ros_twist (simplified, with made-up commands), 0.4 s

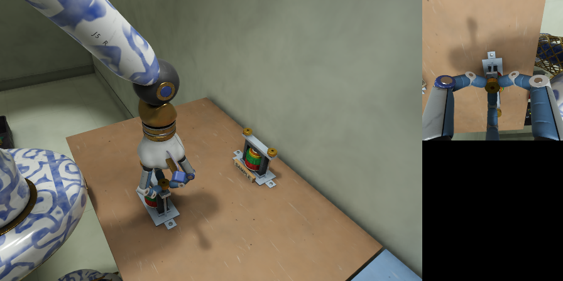R 369 -111 967, -1 0 -100, -82 58 0, 20, tips 0 -19 132, 17 8 132, -14 8 132. Base. Camera 216 -487 1430, 45 63 -64, 84 -54 6

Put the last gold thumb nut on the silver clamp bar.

twist: {linear: {x: 0.000, y: 0.001, z: -0.022}, angular: {x: 0.00, y: 0.00, z: 0.00}}
gripper: {position: 0.006}
thumb: {thumb_x: 0.000, thumb_y: 0.000, thumb_z: 0.000}
index: {index_x: 0.000, index_y: 0.000, index_z: 0.000}
middle: {middle_x: 0.000, middle_y: 0.000, middle_z: 0.000}
cmd_vel: {linear: {x: 0.000, y: 0.000}, angular: {z: 0.000}}
